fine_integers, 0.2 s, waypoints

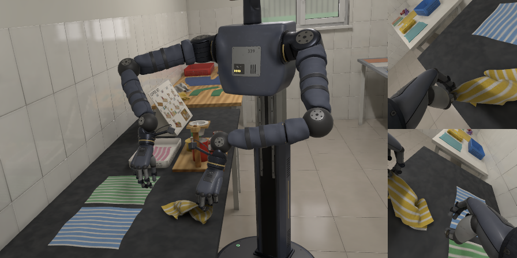R 509 -213 112, -12 6 -99, 97 20 -11, 30, tips 15 25 124, 24 69 125, 6 70 125, -10 40 66, -22 39 60. L 511 26 74, -18 -14 -97, -98 -7 19, 0, tips 16 -43 122, 22 -57 125, 8 -54 124, -10 -43 56, -22 -42 51. Base. Camera 1423 658 706, -77 -55 -31, -56 83 -8
50900,-21342,11234,-19105,-23220,399,2970,1462,2474,12400,2379,6923,12533,605,6964,12504,-983,4017,6586,-2166,3896,5979,51087,2554,7350,21461,-19779,-549,0,1649,-4265,12219,2185,-5667,12517,784,-5429,12368,-1005,-4332,5579,-2186,-4155,5115,0,0,0

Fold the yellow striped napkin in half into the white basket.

51440,-19963,10519,-18777,-23423,596,2941,1481,2470,12403,2376,6861,12531,602,6970,12501,-991,4013,6541,-2134,3897,5947,51239,4450,6150,21293,-19438,-713,0,1933,-6784,10909,2003,-4049,11818,536,-4340,11733,-1045,-4296,5562,-2145,-4154,5119,-2,0,1
